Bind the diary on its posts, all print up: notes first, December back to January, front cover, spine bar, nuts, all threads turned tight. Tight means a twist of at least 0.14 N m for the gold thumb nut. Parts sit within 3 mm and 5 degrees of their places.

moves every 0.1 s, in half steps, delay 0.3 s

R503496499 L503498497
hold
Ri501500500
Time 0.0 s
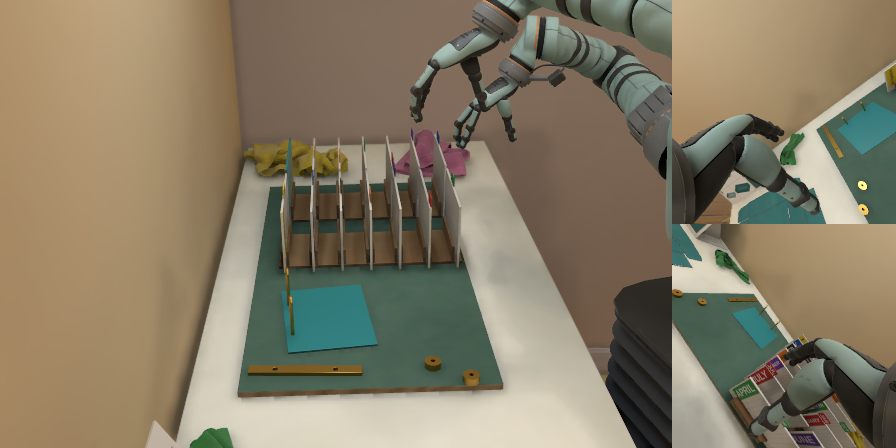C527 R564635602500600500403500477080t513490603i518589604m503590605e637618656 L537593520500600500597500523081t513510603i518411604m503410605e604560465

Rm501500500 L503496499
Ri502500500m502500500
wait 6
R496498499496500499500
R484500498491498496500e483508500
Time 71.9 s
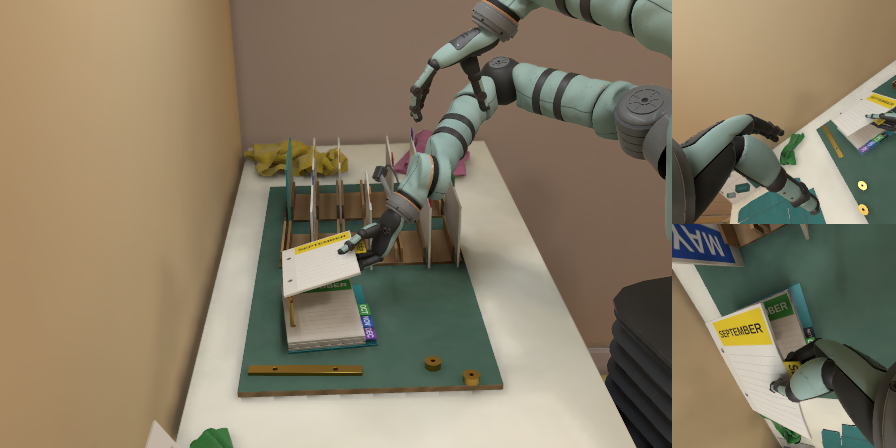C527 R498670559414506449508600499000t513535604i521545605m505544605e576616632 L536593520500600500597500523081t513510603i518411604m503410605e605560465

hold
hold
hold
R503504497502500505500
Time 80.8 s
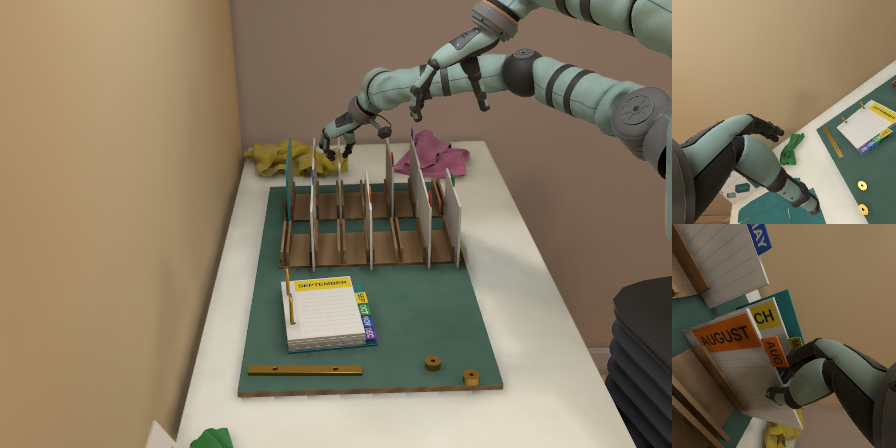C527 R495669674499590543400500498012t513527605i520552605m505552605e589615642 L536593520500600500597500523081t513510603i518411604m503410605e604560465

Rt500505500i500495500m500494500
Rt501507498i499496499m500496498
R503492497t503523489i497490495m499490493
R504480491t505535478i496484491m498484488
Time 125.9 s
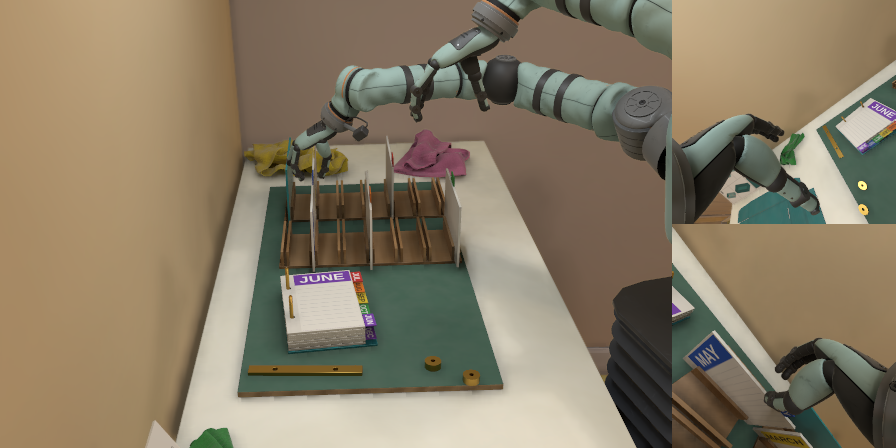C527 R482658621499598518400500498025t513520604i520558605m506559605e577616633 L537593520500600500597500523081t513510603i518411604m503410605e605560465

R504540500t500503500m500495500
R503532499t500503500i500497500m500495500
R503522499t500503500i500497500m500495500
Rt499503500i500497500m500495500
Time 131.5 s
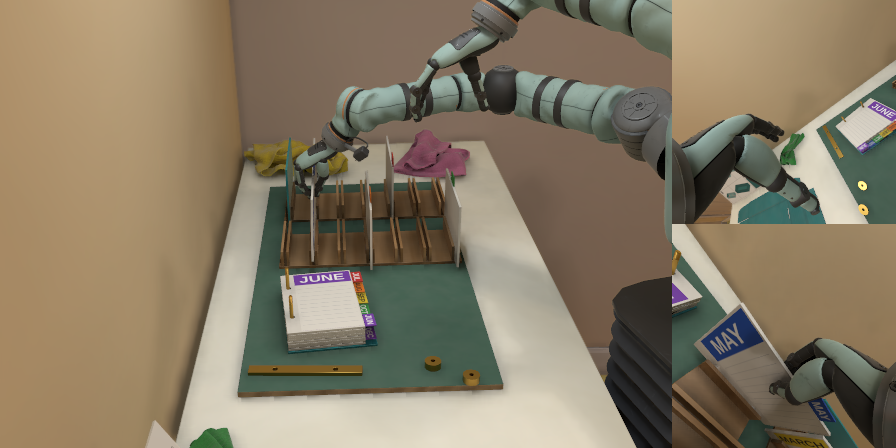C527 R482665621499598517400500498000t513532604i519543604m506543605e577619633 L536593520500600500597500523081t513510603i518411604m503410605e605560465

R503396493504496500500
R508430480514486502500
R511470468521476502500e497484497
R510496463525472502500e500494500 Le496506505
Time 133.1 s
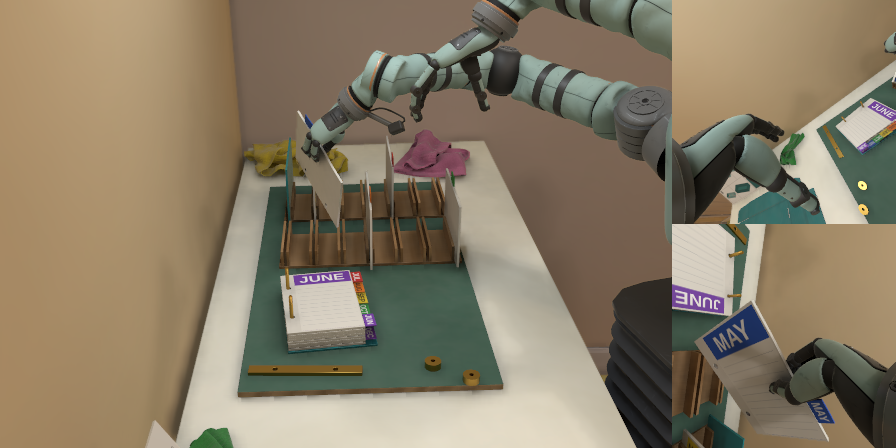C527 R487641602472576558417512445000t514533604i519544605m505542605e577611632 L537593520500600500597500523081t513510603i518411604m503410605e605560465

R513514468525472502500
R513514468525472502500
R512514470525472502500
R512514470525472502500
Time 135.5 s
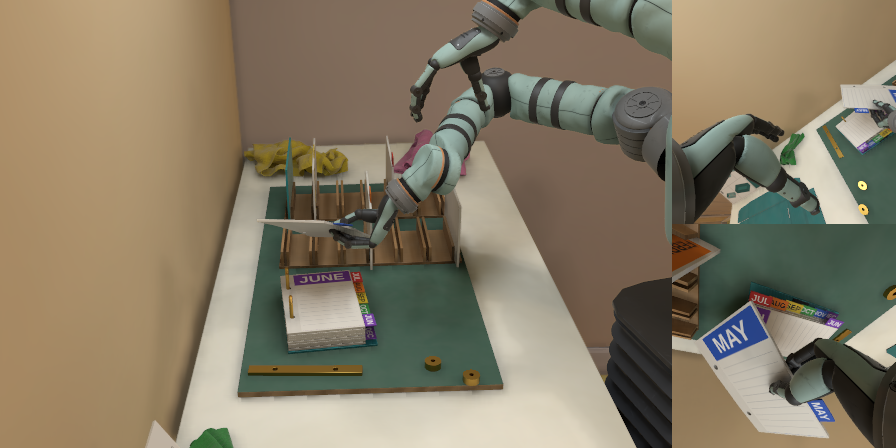C527 R495662567402509518500588453000t513532604i520543605m505542605e573621629 L537593520500600500597500523081t513510603i518411604m503410605e604560466

R506512485525474502500e493494491
R505512487525472502500
R507512488525472502500
R506512490525474502500
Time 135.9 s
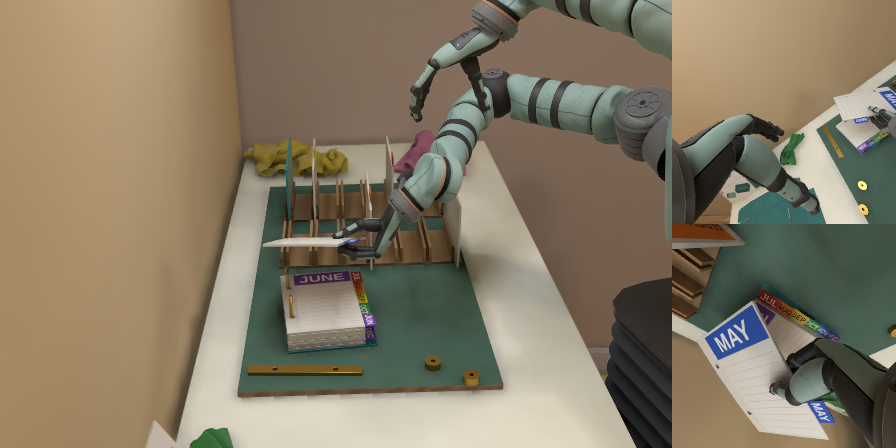C527 R496666563400506498507596471000t513532604i519543605m505542605e572621628 L537593520500600500597500523081t513510603i518411604m503410605e604560466

R504510491521476502500
R503506493514482502500
R504500495510490502500
R503498497506496500500
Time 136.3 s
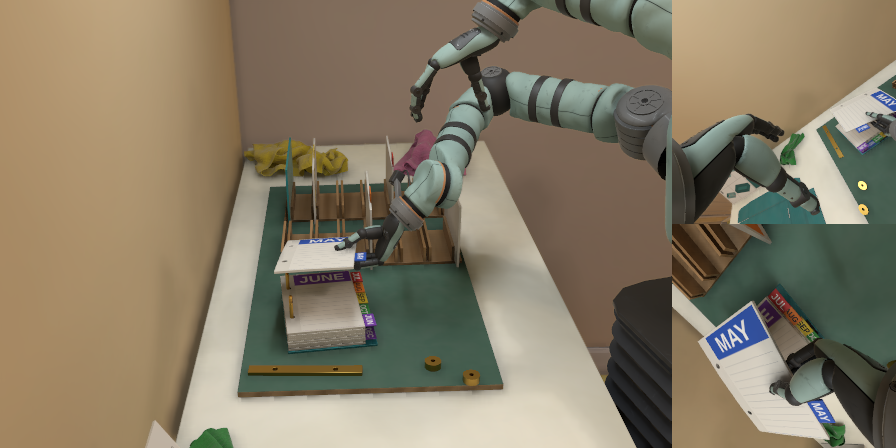C527 R497669560403507479509599492000t513532604i519543605m505542605e572619627 L537593520500600500597500523081t513510603i518411604m503410605e604560465

hold
hold
R503504497504498500500
R503512497506496500500
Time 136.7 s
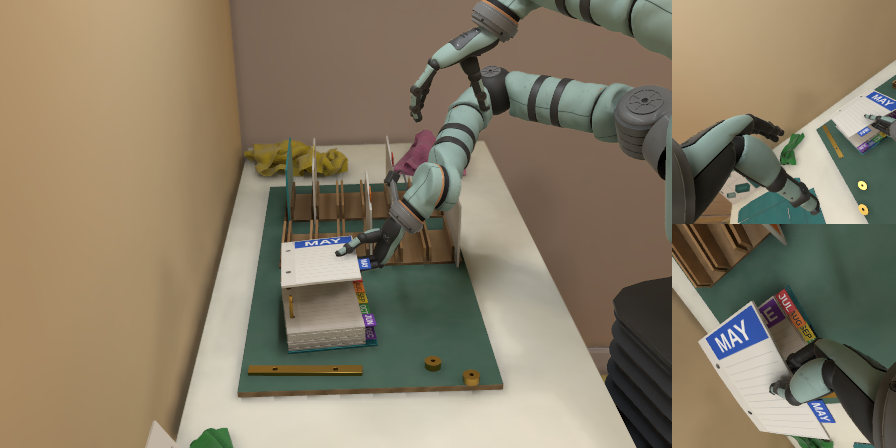C527 R497671558405509471509600501000t513532604i519543605m505542605e571619627 L537593520500600500597500523081t513510603i518411604m503410605e604560466

R503518497509494499500
R504520495512494498500
R503518497511494500500
R501516498506496500500
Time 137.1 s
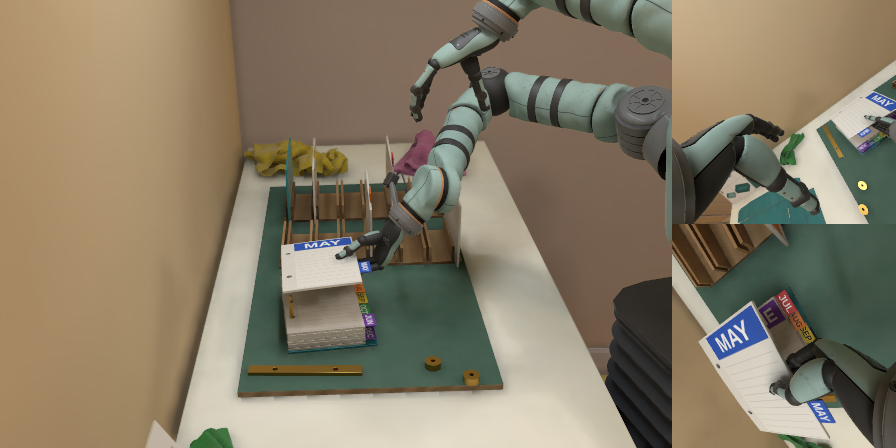C527 R497673558405510469509600504000t513532604i519543605m505542605e571619626 L537593520500600500597500523081t513510603i518411604m503410605e604560466

R501512498504498500500
R501508496
R501506498501500498500t501534479m497479484
R501506498500500496500
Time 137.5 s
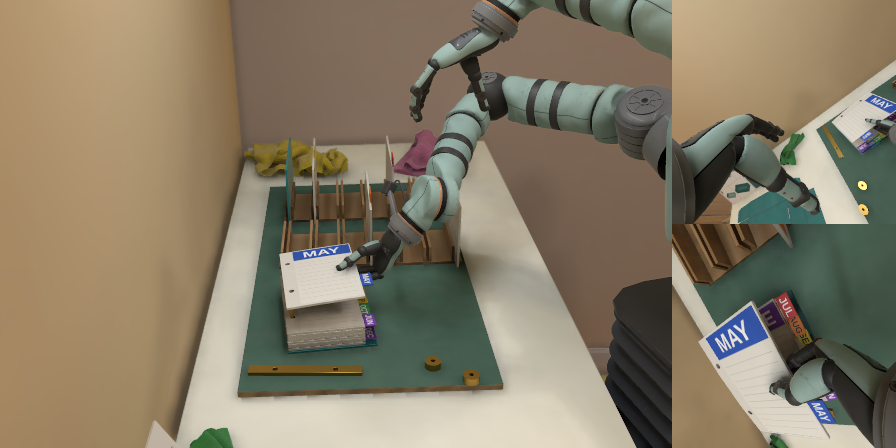C527 R497678558407512466509599511000t513532604i519543605m505542605e570621625 L537593520500600500597500523081t513510603i518411604m503410605e604560466

R501504498501500492500
R501500498502500490500
hold
hold
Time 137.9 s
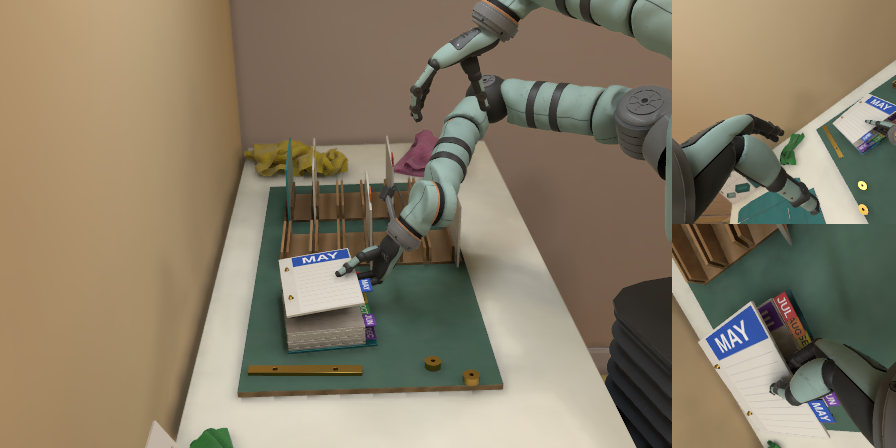C527 R496680557407515466511599512000t512532604i519543605m505542605e569622624 L537593520500600500597500523081t513510603i518411604m503410605e604560466

hold
R503496499499500497500t500527487i498488494m498484489
R503498499500500494500t499510497i499496499m499494497
R503498499501500492500t500499500i499501500m500501500
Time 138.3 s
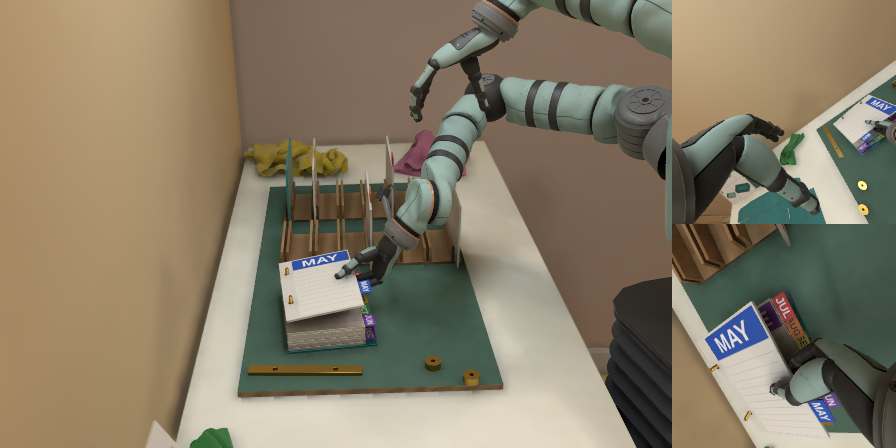C527 R496681557408519466515598513000t512532604i519543605m505542605e568621623 L537593520500600500597500523081t513510603i518411604m503410605e604560466

R501496498501500492500i498502500m500501500
R501496498501500492500t500499499i499502499m500502499
R504496500501500492500t500499499i500502499m500502499
R517496500503500493500t500495499i500506500m500507499
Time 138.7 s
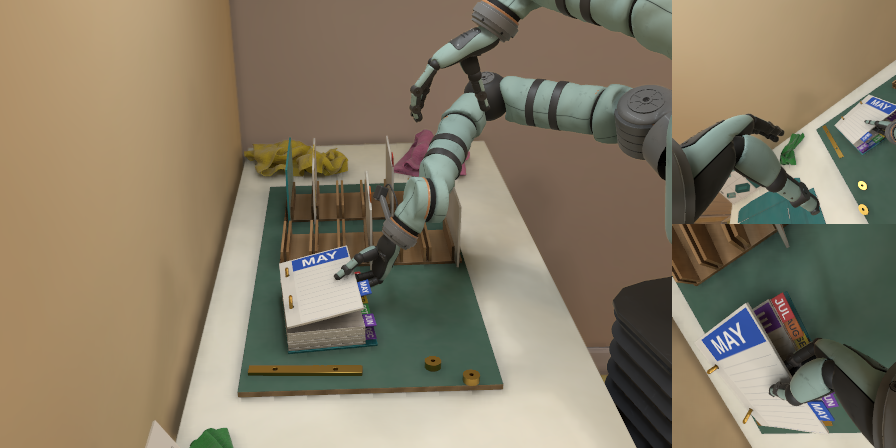C527 R496681557409523466519597513000t512530605i520544605m505543606e568620623 L537593520500600500597500523081t513510603i518411604m503410605e604560466

R532496502t500490500i500512501m500514500
R550494505501500498500i501512501
R564492506498502499500t500495501
R570488509496506499500
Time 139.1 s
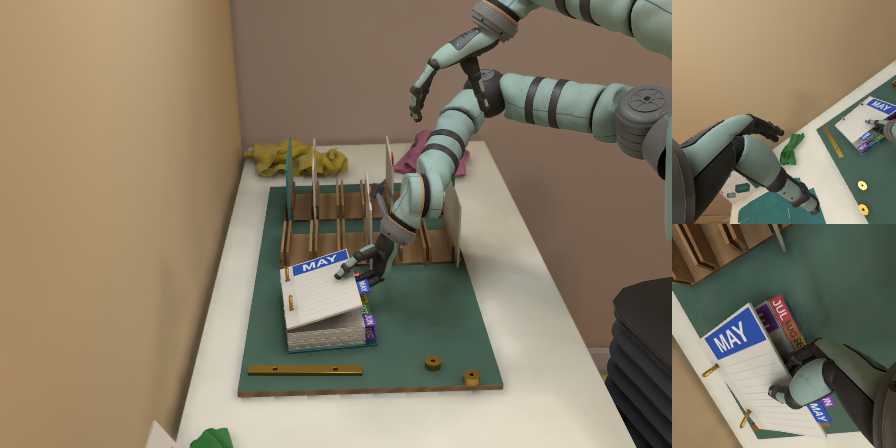C527 R497682558410529466525596514006t512528604i519547604m505546605e568618622 L536593520500600500597500523081t513510603i518411604m503410605e604560466

R567482510493510497500i500501500
R546476510486518497500i500499500
R523472512481526494500i500499500
R513470512479530494500
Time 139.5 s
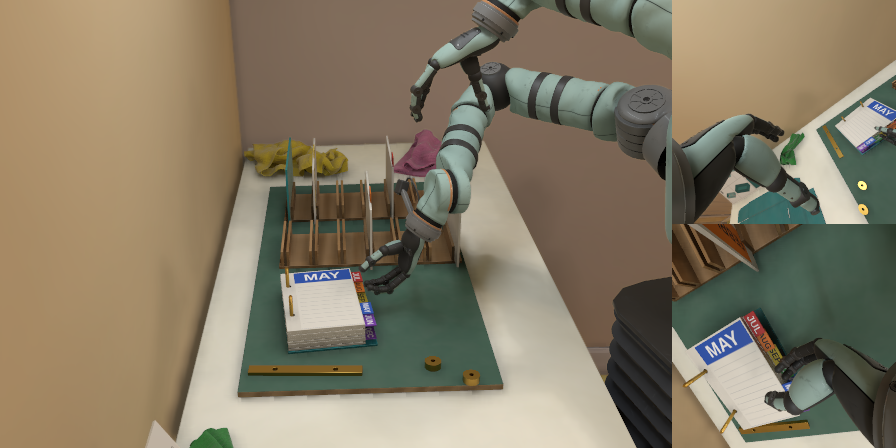C527 R510681559410529468527596513026t512520604i520559605m505559605e572616628 L537593520500600500597500523081t513510603i518411604m503410605e605560466

R511470511479530494500
R511470511477530493500
R513470512477530493500
R513468512479530494500
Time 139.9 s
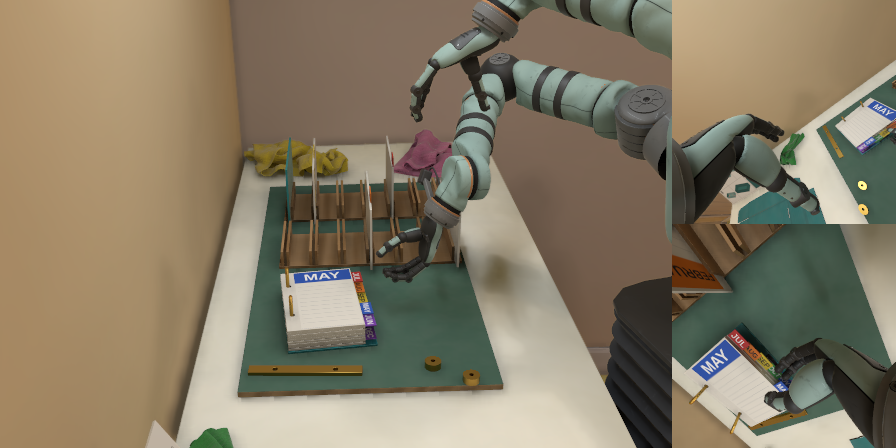C527 R516675563407530480531595495026t512520605i520558605m505559605e576614632 L537593520500600500597500523081t513510603i518411604m503410605e604560466

R511468511479530494500
R511468509479530494500
R511468511479530494500
R511470511479530494500
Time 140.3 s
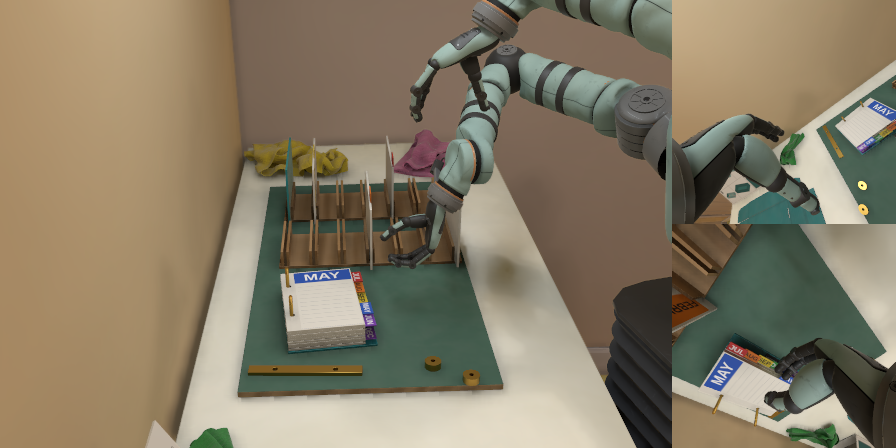C527 R518670566406533497532590472026t512520605i520558605m505559605e579610634 L537593520500600500597500523081t513510603i518411604m503410605e604560466

R510470513479530494500
R512472513479530494500
R512474513479530494500
R513476516479530494500
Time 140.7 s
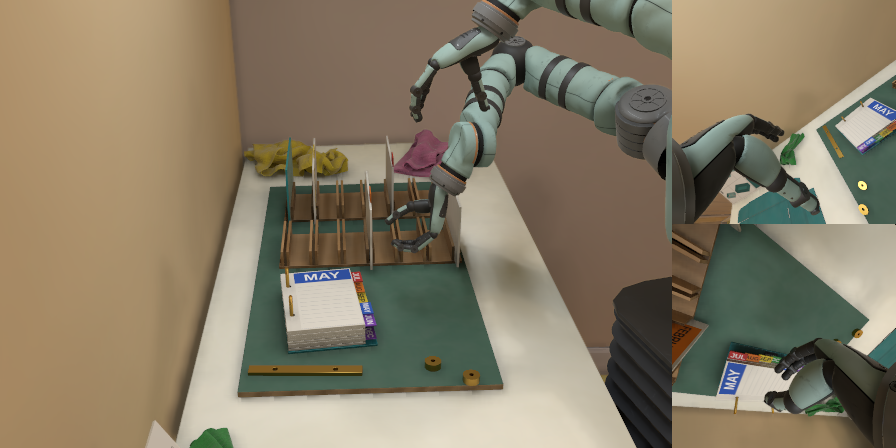C527 R520664569409539513528582450026t512520605i520558605m505559605e583607636 L537593520500600500597500523081t513510603i518411604m503410605e604560465

R512480518479530494500
R514482519478530495500
R516484519478530495500
R516486519477530493500
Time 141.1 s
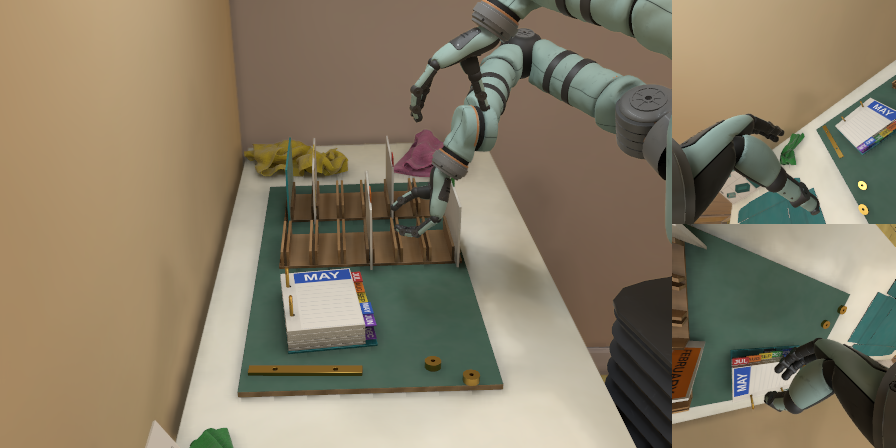C527 R523659573415546526518571432026t512520605i520558605m505559605e587604638 L537593520500600500597500523081t513510603i518411604m503410605e604560466

R515488521477530493500
R516490524479528494500
R518492525479528494500
R518492525479530494500
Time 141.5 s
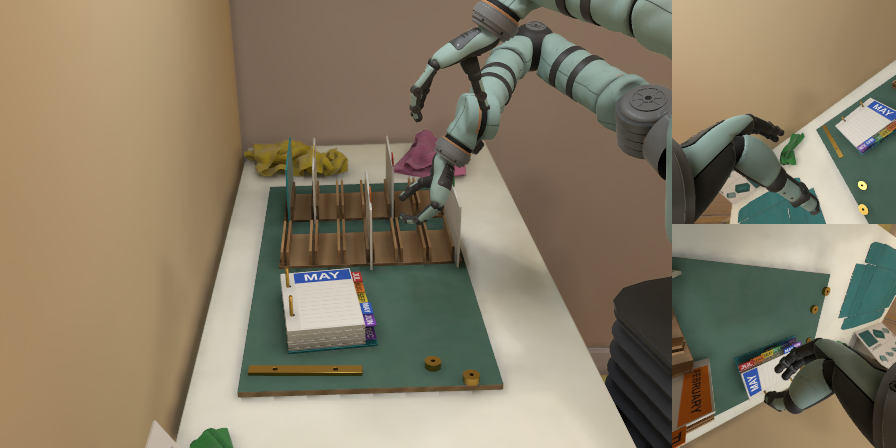C527 R526656578425556536504558418026t512520605i520558605m505559605e592601641 L537593520500600500597500523081t513510603i518411604m503410605e604560465

R516492526479530494500
R516492526479530494500
R517492526479530494500
R517492526479530494500
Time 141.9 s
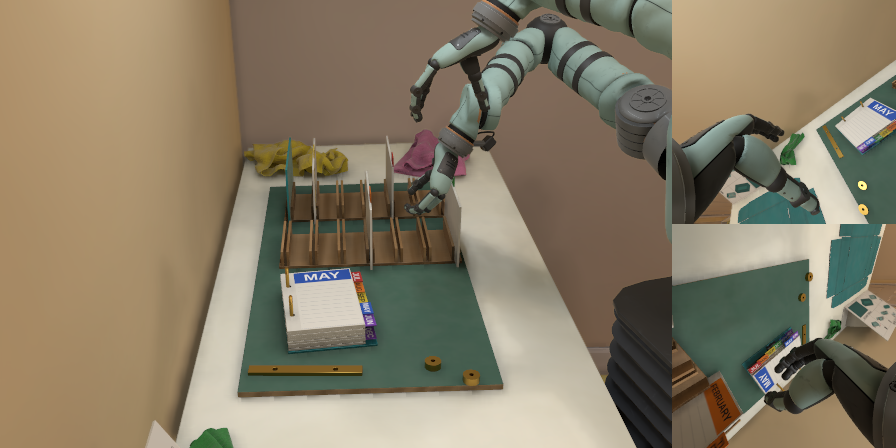C527 R530655584437566541487544411026t512520605i520558605m505559605e599598644 L537593520500600500597500523081t513510603i518411604m503410605e604560465

R517492526479530494500
R516492526479530494500
R516492526479530494500
R517492526479530494500
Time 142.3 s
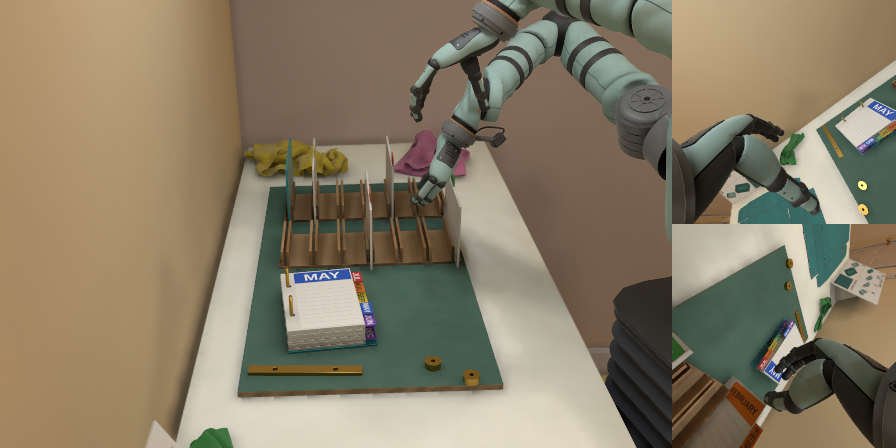C527 R533655590451576543468530410026t512520605i520558605m505559605e607596646 L537593520500600500597500523081t513510603i518411604m503410605e604560465

R517494526479530494500
R517494526477530493500e533496505
R517492528479530494500
R517492528479530494500
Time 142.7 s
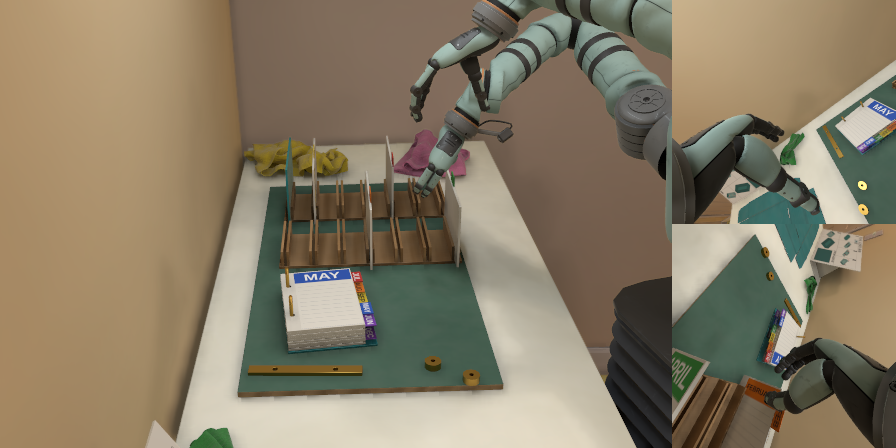C527 R537654596464585539449517416026t512520605i520558605m505559605e615593647 L537593520500600500597500523081t513510603i518411604m503410605e604560465

R519494527479530494500
R519494527479530494500
R517492528479530494500
R517492528479530494500
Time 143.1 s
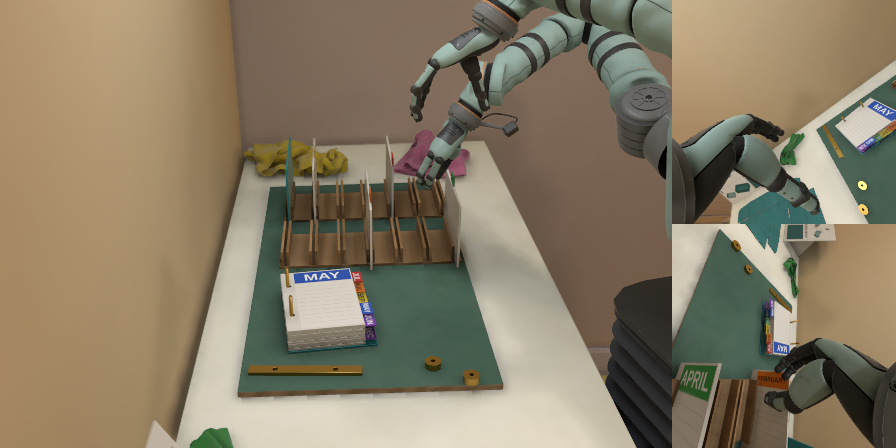C527 R540653603477592531431507428026t512520605i520558605m505559605e623591647 L537593520500600500597500523081t513510603i518411604m503410605e604560465

R518494529479528494500
R517496526479528494500
R517498526479530494500
R517500528479530494500
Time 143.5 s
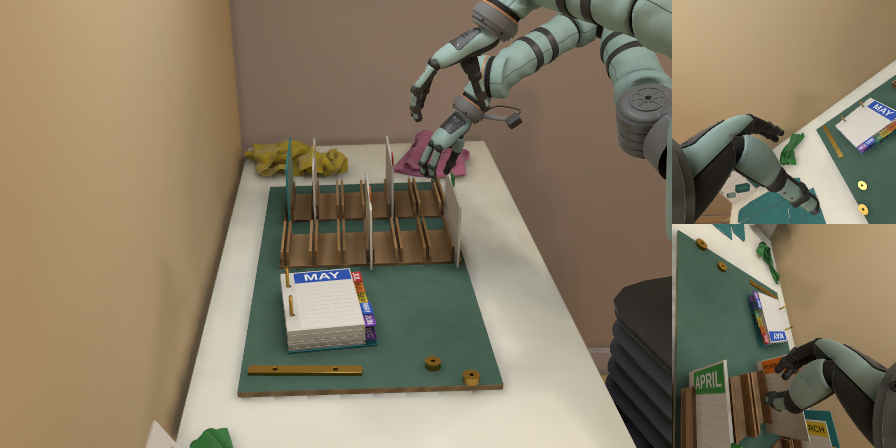C527 R544653609488597519417500445026t512520605i520558605m505559605e631589647 L537593520500600500597500523081t513510603i518411604m503410605e604560465

R517502528479530494500
R517506526479530494500e520502497
R518510525479530494500
R516510524479528494500
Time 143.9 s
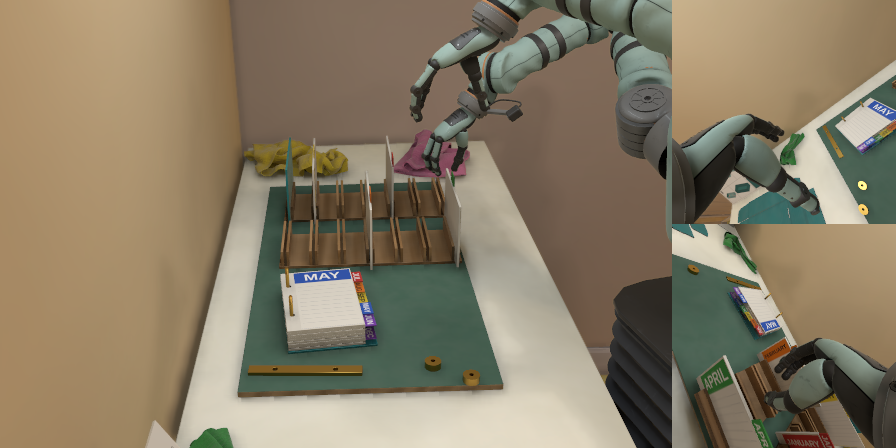C527 R548653615495600504406497465026t512520605i520558605m505559605e637588646 L537593520500600500597500523081t513510603i518411604m503410605e604560465

R515510521481526494500
R511506515487520495500
R507502509493512497500
R506500502
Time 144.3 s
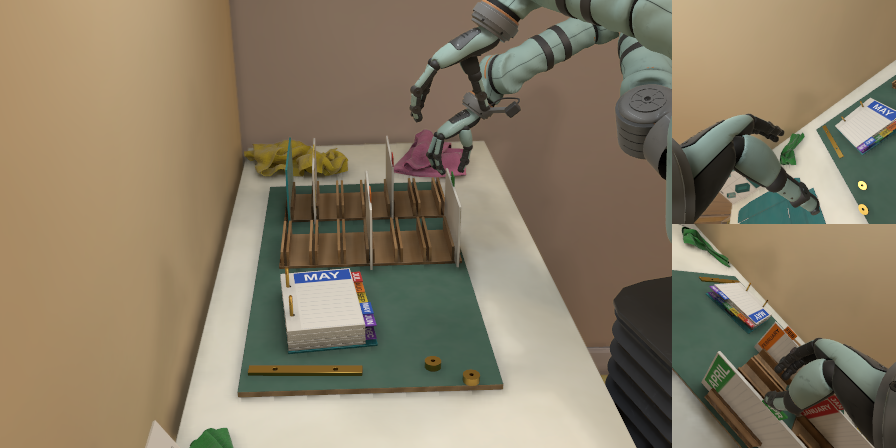C527 R551656620500599488401498488026t512520605i520558605m505559605e642588645 L537593520500600500597500523081t513510603i518411604m503410605e604560465

R504498500
hold
hold
R503506499t500503500i500497500m500498500
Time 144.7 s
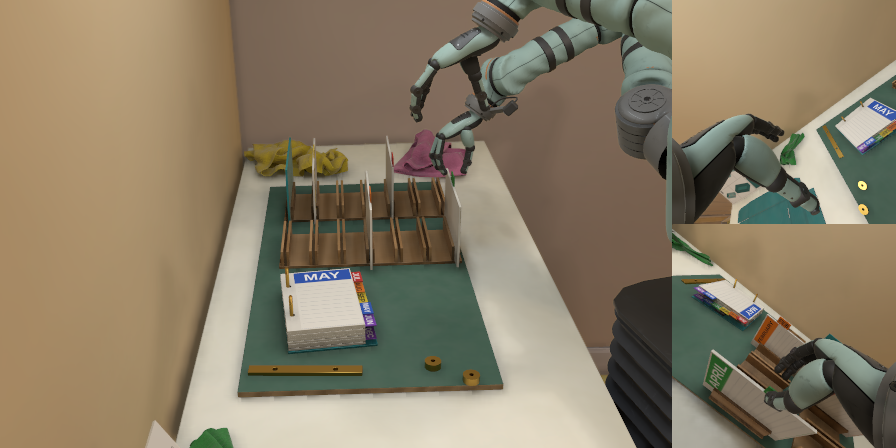C527 R552657622500598481400500498026t512520605i520558605m505559605e643587644 L537593520500600500597500523081t513510603i518411604m503410605e604560465

R503518499t500505500i500495500m500495500
R501530498t500505500i500495500
R501540498t500505500i500495500m500495500
R503544497t500505500i500495500m500495500
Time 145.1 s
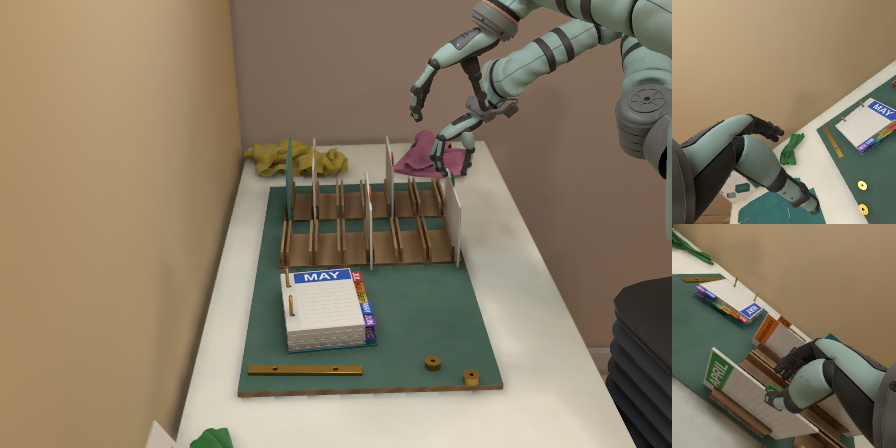C527 R552659623500598481400500498023t512521605i520557605m505558605e643587644 L537593520500600500597500523081t513510603i518411604m503410605e604560465

R503540497t500504500i500494500m500495500
R503532499t500505500i500494500m500495500
R503520499t500505500i500494500m500495500
R503508499t500505500i500494500m500495500
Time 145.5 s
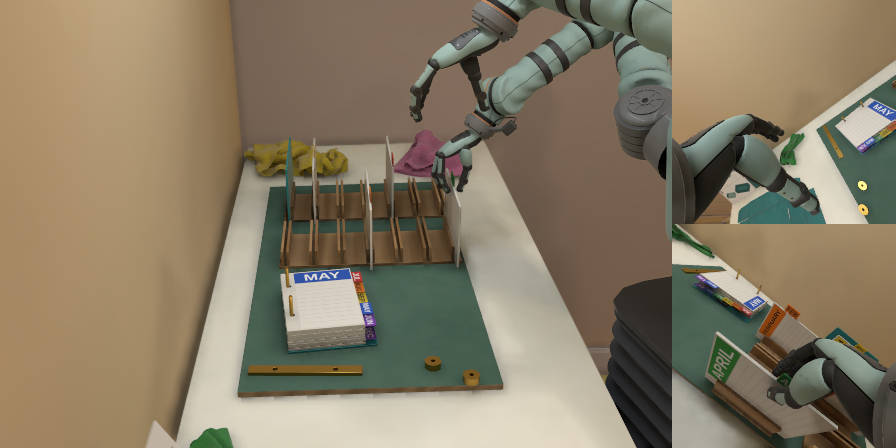C527 R552669622500598481400500498009t513528605i520550606m505551605e636587645 L536593520500600500597500523081t513510603i518411604m503410605e604560465

Rm500495500
Rt500502499i499497499m500499500
R503498497t502517493i497491496m500494496
Rt504531483i495485492m499488491
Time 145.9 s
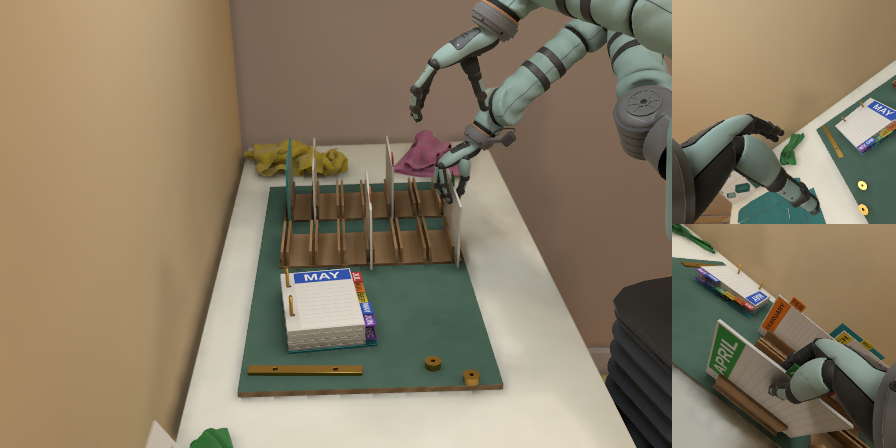C527 R552672623500598481400500498001t513531605i521545606m505546606e634588646 L537593520500600500597500523081t513510603i518411604m503410605e604560465

Rt506539474i494481489m498484489
Rt506538475
R503494497t506537476i493480489
R504482491i493479489m498484490e508504501
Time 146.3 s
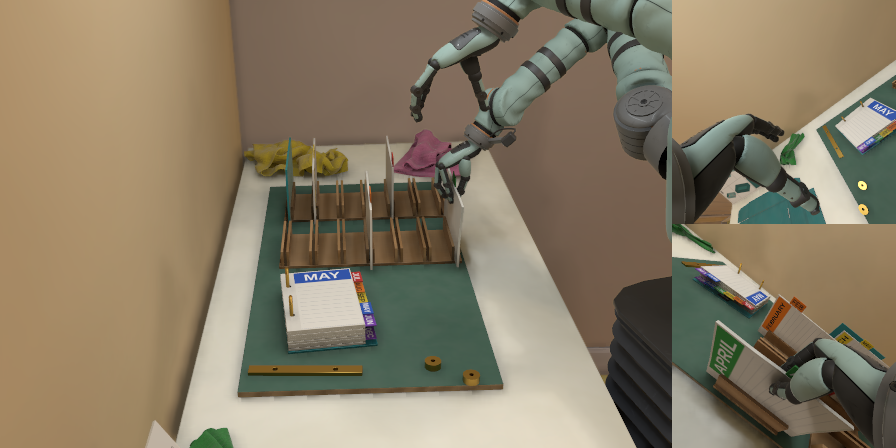C527 R552673622500598481400500498000t513533604i521543606m505544604e634588646 L537593520500600500597500523081t513510603i518411604m503410605e604560465

R503464482
R502438468
R503418456
R504406448
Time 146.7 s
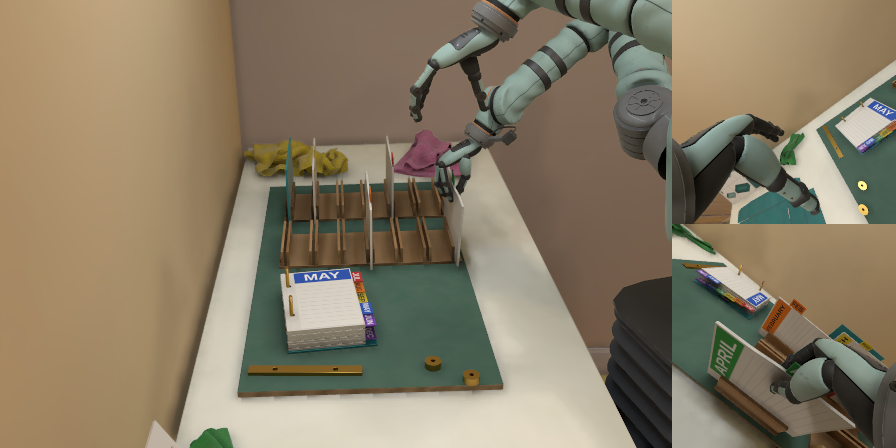C527 R552670621500598481400500498000t513534604i521544606m506544604e635588646 L536593520500600500597500523081t513510603i518411604m503410605e604560465

R503400445e520494493
R503400445e512498496
R500402446500498500500e501498498
R493416448506492500500
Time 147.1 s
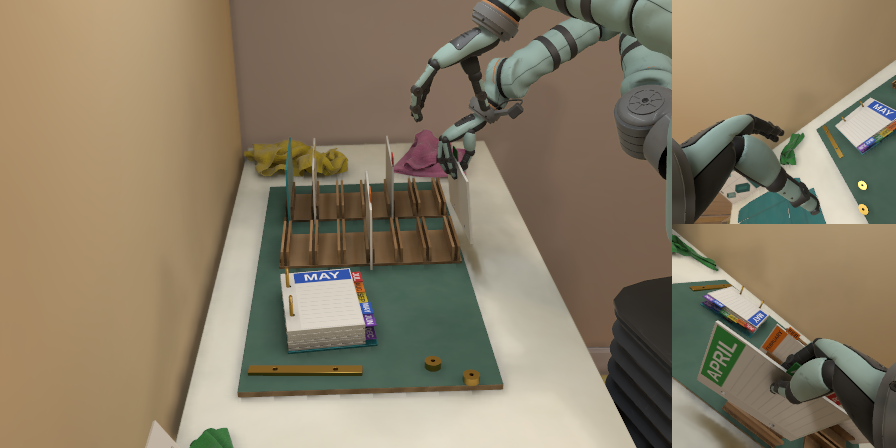C527 R553653612500598482400500498000t512534604i521543606m506544604e641585643 L537593520500600500597500523081t513510603i518411604m503410605e604560465

R484434448513484501500
R476462458519476501500
R472486467523472503500
R473498472525472503500
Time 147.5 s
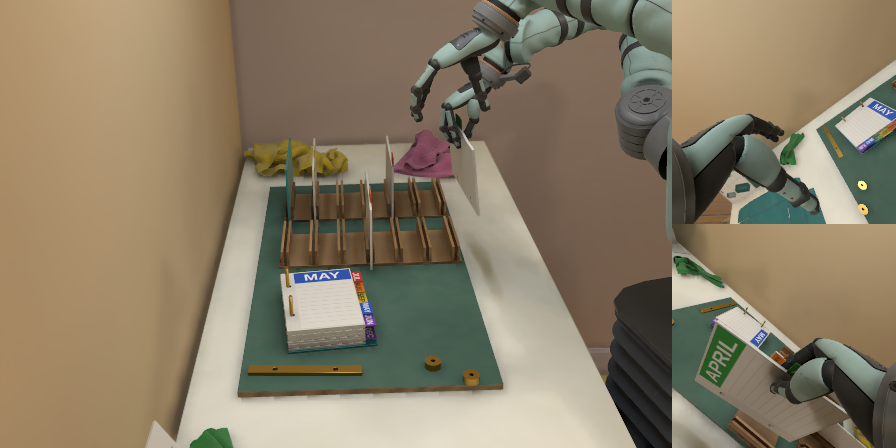C527 R552634601501599486400500494000t512534604i521543606m506544604e641584643 L537593520500600500597500523081t513510603i518411604m503410605e604560466

R474500472527472502500
R474498474527472502500
R474498472525472503500
R476500473525472503500
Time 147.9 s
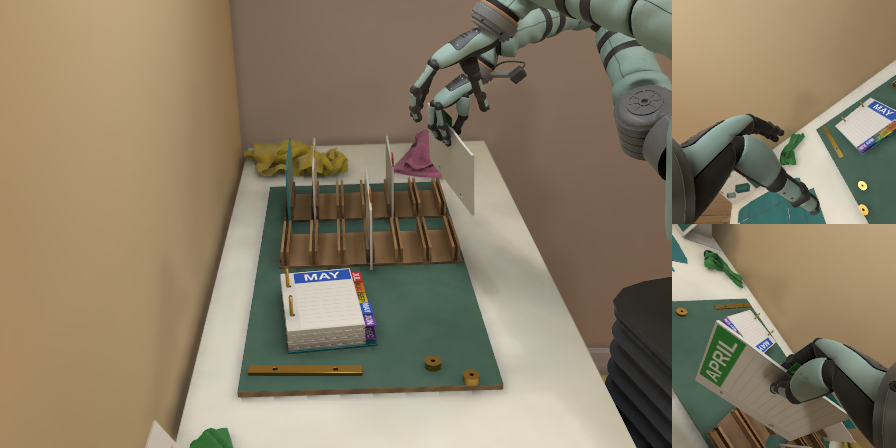C527 R545631594501600504404502474000t512534604i521543606m506544604e627586645 L536593520500600500597500523081t513510603i518411604m503410605e604560466

R476500473525472502500
R476498475527472502500
R476498475527472502500
R476498473525472502500
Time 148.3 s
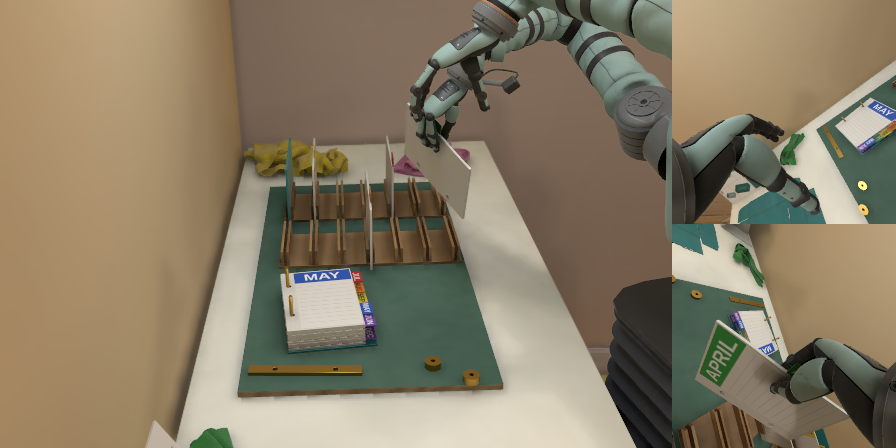C527 R539632589496597523411507454000t512534604i521543606m506544604e612591645 L537593520500600500597500523081t513510603i518411604m503410605e604560465

R478500474525472503500
R479500477526472504500
R479500477527472502500e450516475
R477500476525472502500
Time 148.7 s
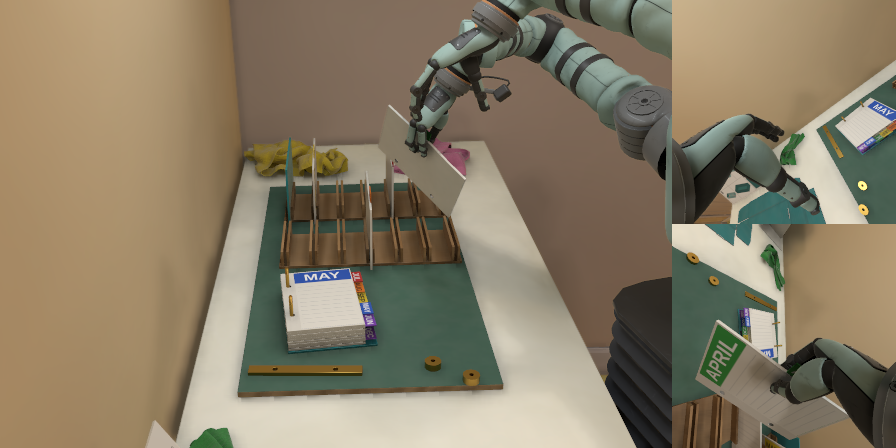C527 R533632585488591540423517439000t512534604i521543606m506544604e597598643 L536593520500600500597500523081t513510603i518411604m503410605e604560465

R479500477525472502500
R479500477527470502500
R479500477527470502500
R481500477525472503500
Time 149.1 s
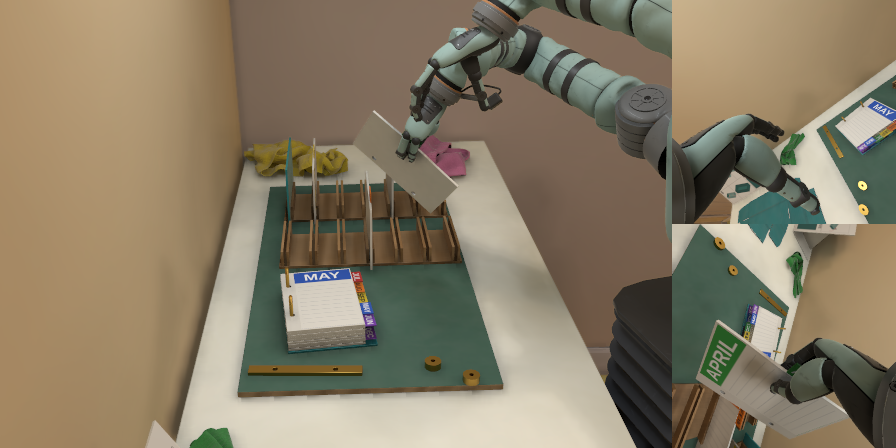C527 R527632580477581553437529428000t512534604i521543606m506544604e586602638 L537593520500600500597500523081t513510603i518411604m503410605e604560465

R480502479525472503500
R482504480527472502500
R482504480527472502500
R482504480525472502500
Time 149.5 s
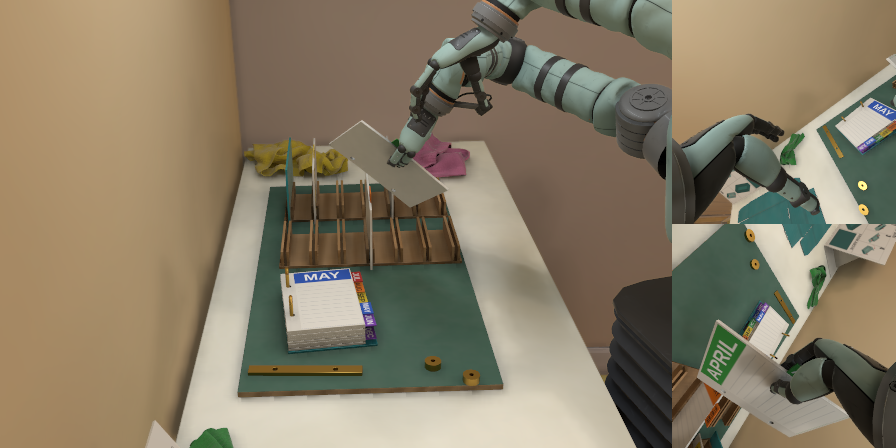C527 R521633576463569562453543423000t512534604i521543606m506544604e578605632 L536593520500600500597500523081t513510603i518411604m503410605e604560465

R481506482525472503500
R481512482526472504500
R484516481527472502500
R484522481525472502500t508536477
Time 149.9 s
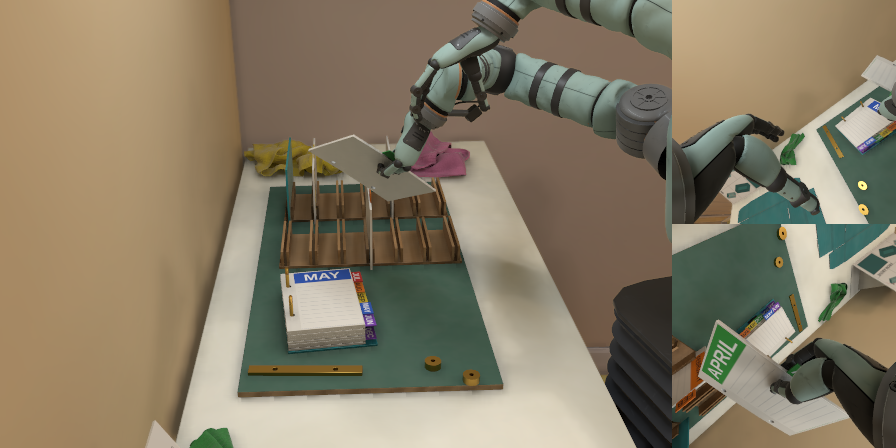C527 R515635571446554564471560425000t512534604i521543606m506544604e571609626 L537593520500600500597500523081t513510603i518411604m503410605e604560465

R483526482525472502500
R483532484525472502500
R484536485525472503500
R486536486526472504500
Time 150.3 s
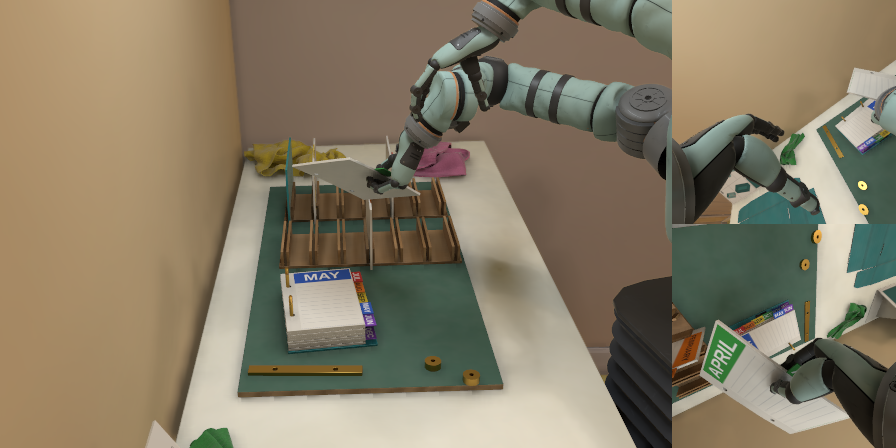C527 R511639568434543561484572432000t513534604i521543606m506544604e568613622 L537593520500600500597500523081t513510603i518411604m503410605e604560466

R487536484527472502500
R486536486525472502500
R486536486525472502500
R486538488525472502500
